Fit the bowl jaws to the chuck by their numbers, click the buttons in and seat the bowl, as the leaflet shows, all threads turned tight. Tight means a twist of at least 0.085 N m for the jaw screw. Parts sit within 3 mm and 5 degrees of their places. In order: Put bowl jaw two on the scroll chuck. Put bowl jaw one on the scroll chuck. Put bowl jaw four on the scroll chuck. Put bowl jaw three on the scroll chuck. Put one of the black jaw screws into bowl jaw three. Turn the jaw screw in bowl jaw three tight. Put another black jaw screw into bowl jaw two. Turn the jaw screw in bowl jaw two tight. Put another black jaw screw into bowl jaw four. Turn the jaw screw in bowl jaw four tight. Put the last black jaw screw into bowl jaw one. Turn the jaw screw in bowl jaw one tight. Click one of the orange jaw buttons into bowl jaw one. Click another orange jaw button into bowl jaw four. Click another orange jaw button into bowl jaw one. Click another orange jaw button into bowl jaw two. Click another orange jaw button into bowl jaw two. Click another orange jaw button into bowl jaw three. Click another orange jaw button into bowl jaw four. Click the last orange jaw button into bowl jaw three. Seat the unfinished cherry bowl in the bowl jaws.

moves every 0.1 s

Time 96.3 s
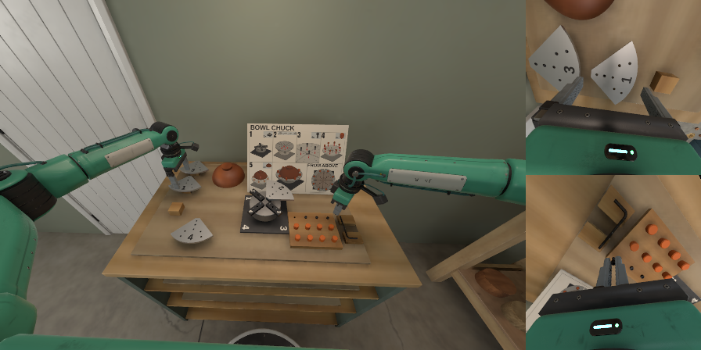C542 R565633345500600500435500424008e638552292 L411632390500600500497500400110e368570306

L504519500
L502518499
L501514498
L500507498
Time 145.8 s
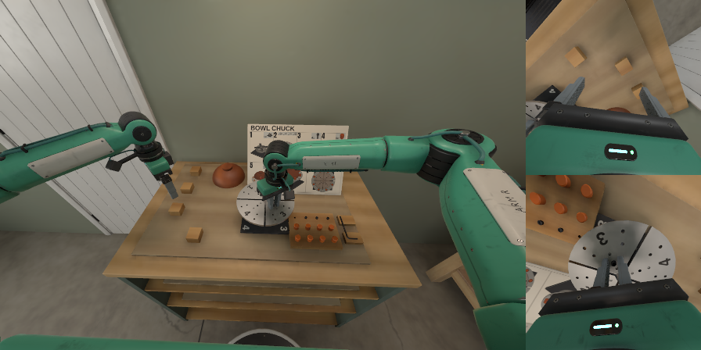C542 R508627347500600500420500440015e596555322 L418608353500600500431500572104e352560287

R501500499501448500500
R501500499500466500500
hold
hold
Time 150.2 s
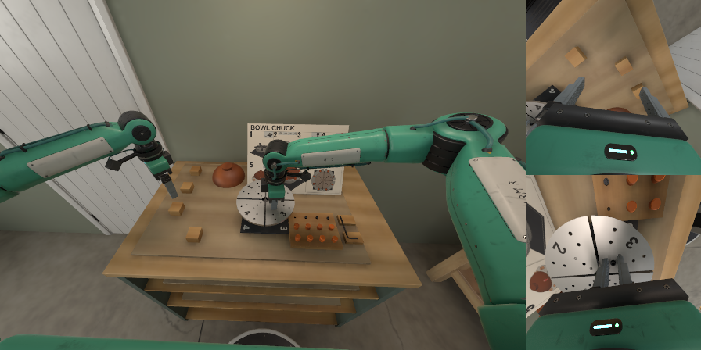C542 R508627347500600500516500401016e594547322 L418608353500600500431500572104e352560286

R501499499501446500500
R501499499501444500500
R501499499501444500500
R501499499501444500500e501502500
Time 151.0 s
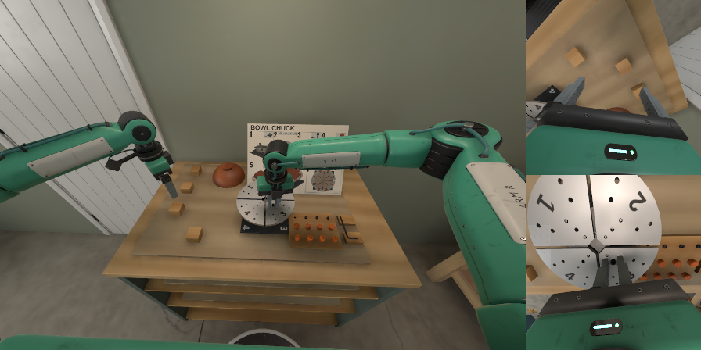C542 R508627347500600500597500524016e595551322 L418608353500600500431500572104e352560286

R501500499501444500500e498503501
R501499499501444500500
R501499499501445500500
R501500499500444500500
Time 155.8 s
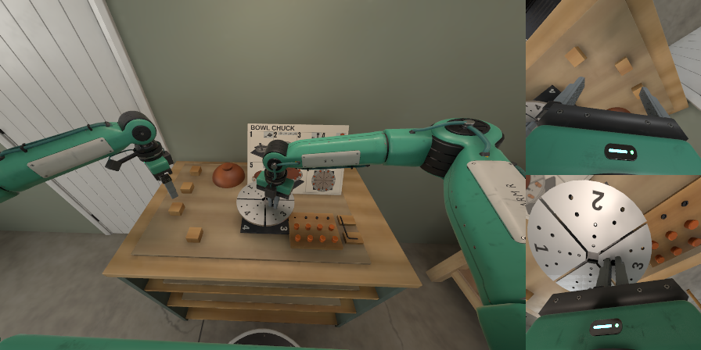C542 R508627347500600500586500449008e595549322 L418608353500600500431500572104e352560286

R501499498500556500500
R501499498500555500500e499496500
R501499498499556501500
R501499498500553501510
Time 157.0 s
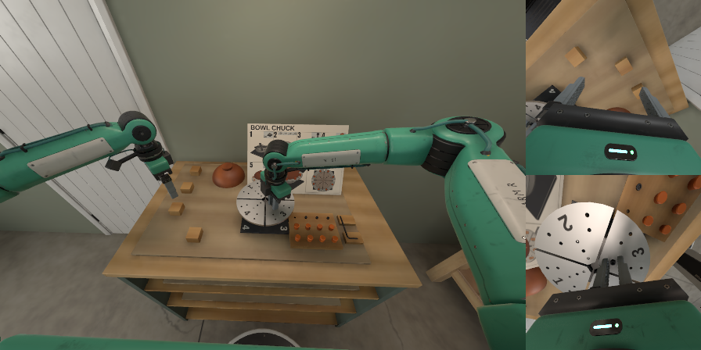C542 R507627347500600500552500415016e594548322 L418608353500600500431500572104e352560286

R501499499501443500500
R501500499501443500500e498503501
R501500499501444500500
R501499499501444500500
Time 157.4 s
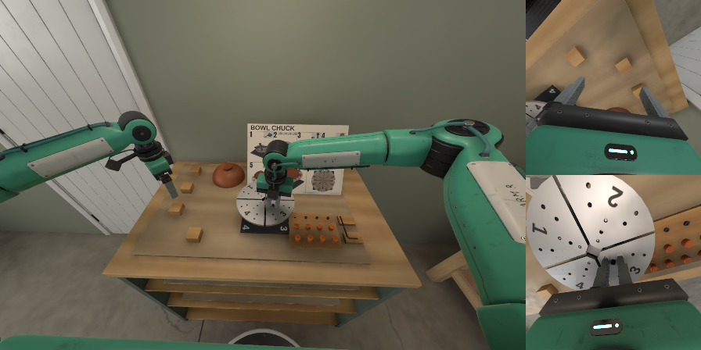C542 R507627347500600500600500493016e595549322 L418608353500600500431500572104e352560286

R501499499501444500500
R501500499501444500500
R501500499501444500500
R501499499501444500500e500501500
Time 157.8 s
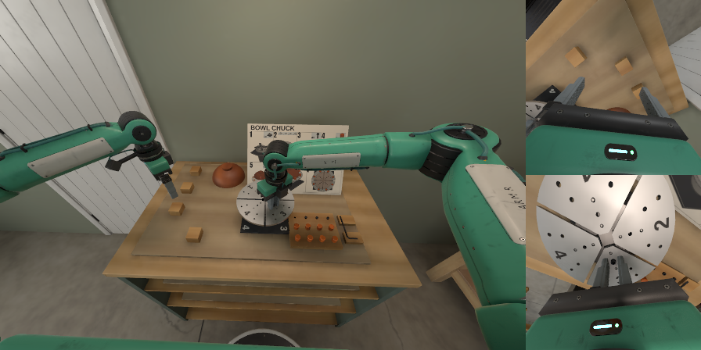C542 R507627347500600500572500569016e595552322 L418608353500600500431500572104e352560287

R501499499501444500500
R501499499500444499500
R501499499500444499500
R501500499501444500500
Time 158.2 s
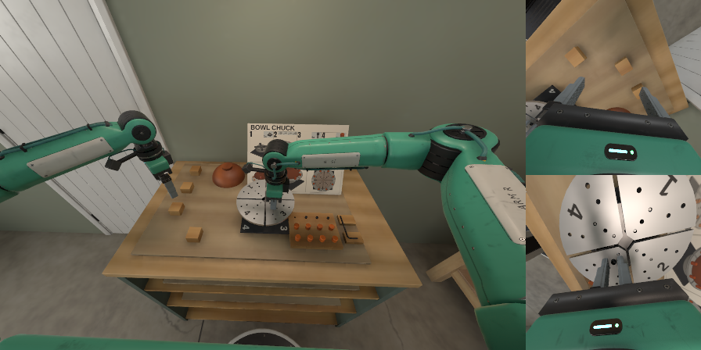C542 R507627347500600500497500600016e595552322 L418608353500600500431500572104e352560286

R501500499501444500500e501502500
R501499499500444500500
R501500499500444500500
R501500499500444500500
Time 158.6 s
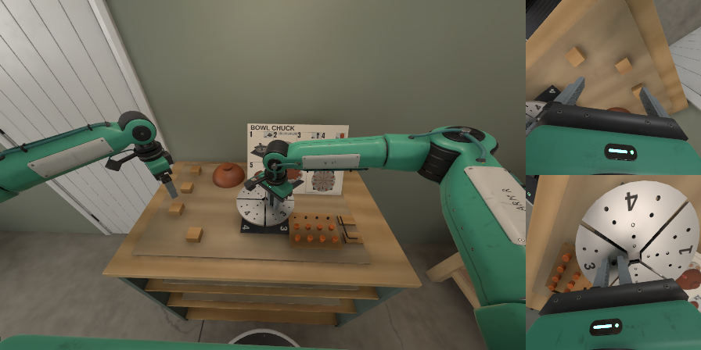C542 R507627347500600500424500565016e596553322 L418608353500600500431500572104e352560287

R501499500501444500500
R501499500501444500500e500499500
R501500499501444500500
R501500499500444499500
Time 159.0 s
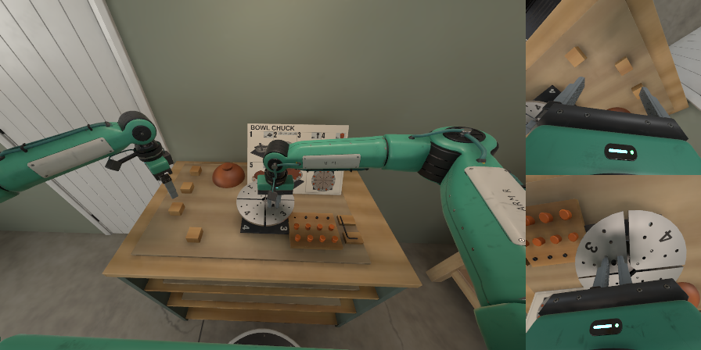C542 R507627347500600500400500497016e596553322 L418608353500600500431500572104e352560286

R501500499500444499500
R501499499501448500500
R501499499501467500500
R501500499500488500500
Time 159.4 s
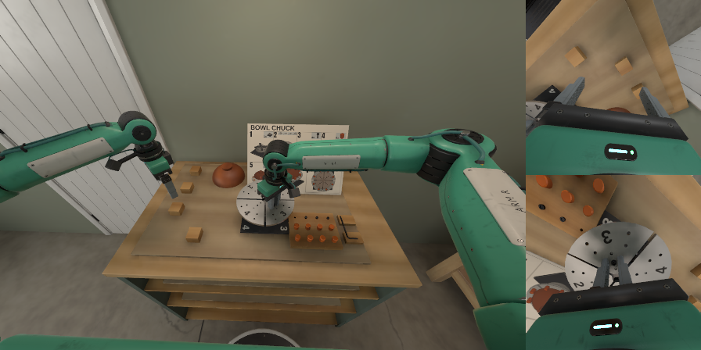C542 R507627347500600500426500433016e596555322 L418608353500600500431500572104e352560286

hold
hold
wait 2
R501499498500500500484
hold
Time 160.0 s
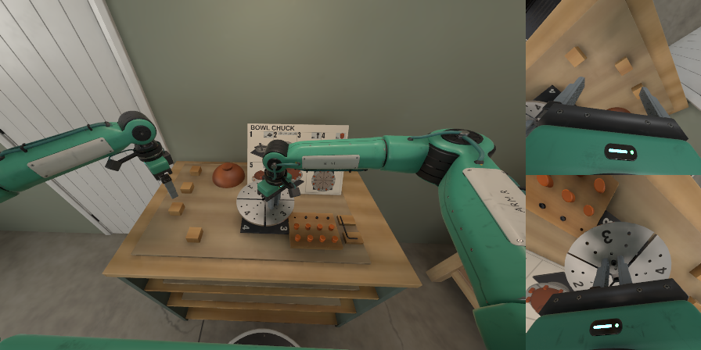C542 R508627347501600500426500433012e596555322 L418608353500600500431500572104e352560286

hold
hold
R501499499500512501500
R501499499500532501500e500499500
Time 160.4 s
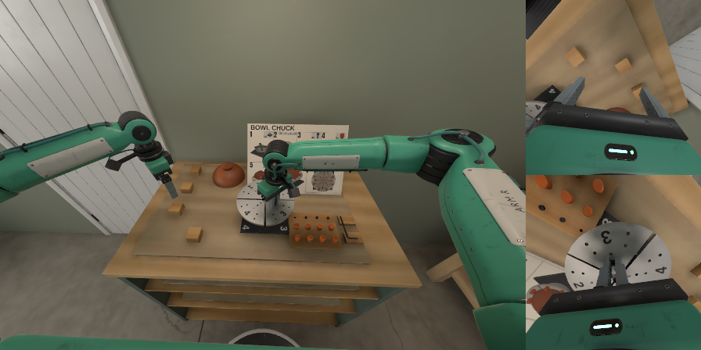C542 R508627347500600500422500438008e596555322 L418608353500600500431500572104e352560286

R501499499500547500500
R501499499500552500500
R501499500500552501500e500500500
R501499500500552501500
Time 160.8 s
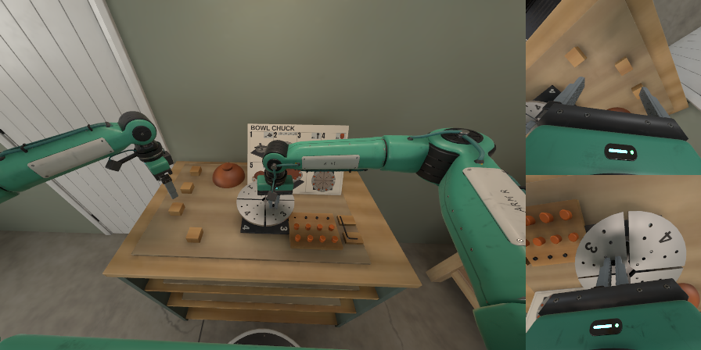C542 R507627347500600500400500506008e596554322 L418608353500600500431500572104e352560286

R502499500500552501500
R502499499500552501500e499497500
R502499499500552500500
R502499499500553500500
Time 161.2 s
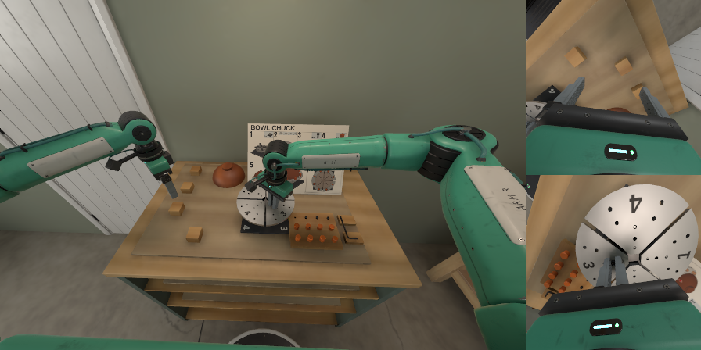C542 R507627347500600500426500567008e596553322 L418608353500600500431500572104e352560286

R502499499500553501500
R502499499500552501500
R503499499500553500500e499496500
R503499499500553500500
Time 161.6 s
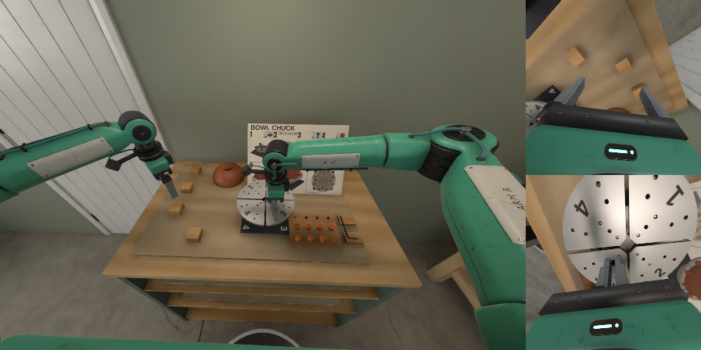C542 R507627347500600500505500600008e595552322 L418608353500600500431500572104e352560286

R503499498500552500500
R503499498500552500500
R502499498500552500500
R502499498499553500500e497497501
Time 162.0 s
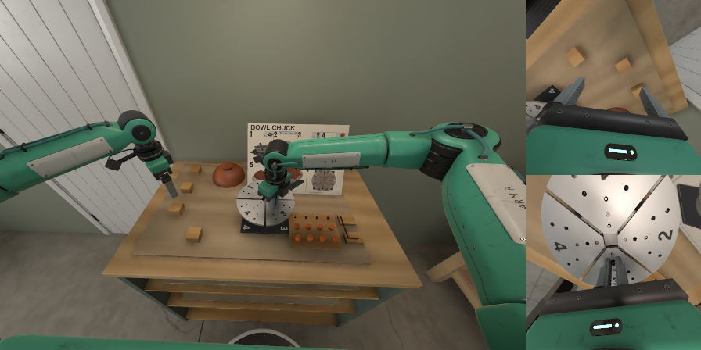C542 R507627347500600500567500574008e595551322 L418608353500600500431500572104e352560286

R502499498499547500500
R502499497500539500500
R502499497500533500500
R502499497499530501500
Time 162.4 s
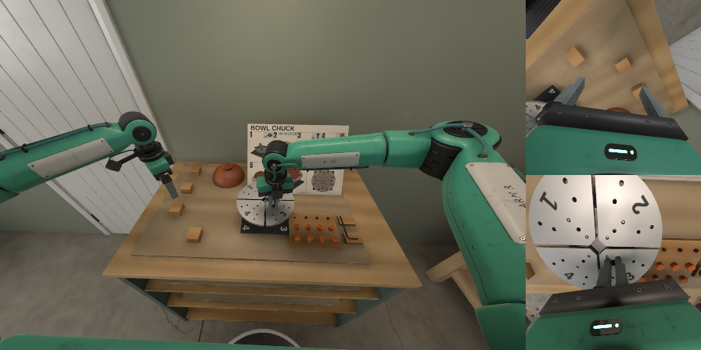C542 R507628347500600501599499513008e595550322 L418608353500600500431500572104e352560286

R502499497499530501500
R502499497500530501500
R501499498500531500500e499497500
R501499498499531500500
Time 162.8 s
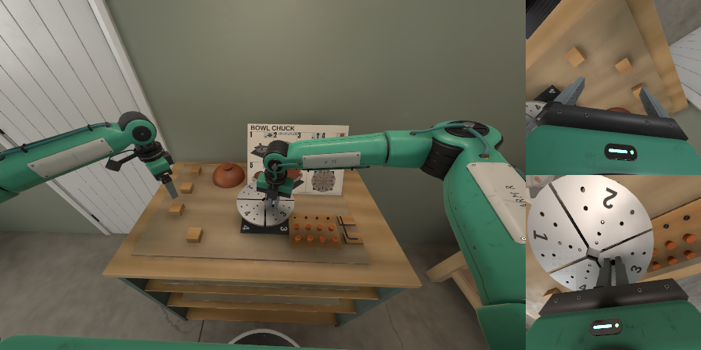C542 R508627347500600501597500475008e595550322 L418608352500600500431500572104e352560286

R501500498499527500500
R502500499500519500500
R502500499500512500500
R502500499500506500500
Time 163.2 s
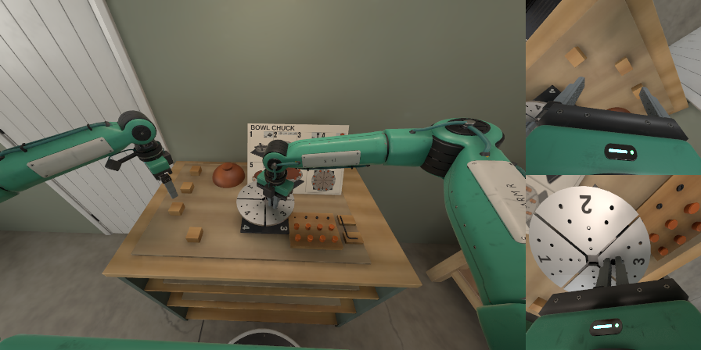C542 R507627347500600500582500442009e595549322 L418608353500600500431500572104e352560286

R502500499500503500510
R502500499500501500507
hold
hold
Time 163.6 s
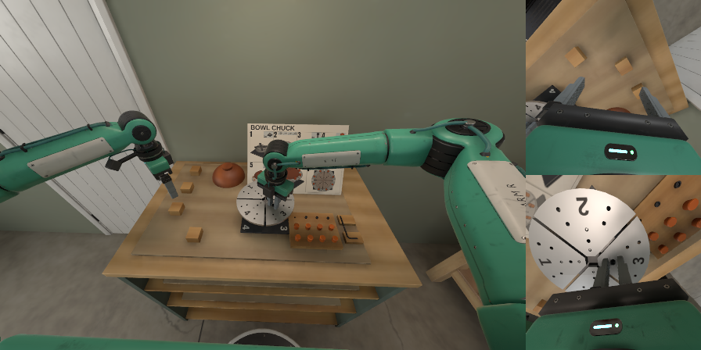C542 R508627347500600500580500440015e595549322 L418608353500600500431500572104e352560287

hold
hold
R503491499500498500500
R507483499500492500500
R518485499501476500500
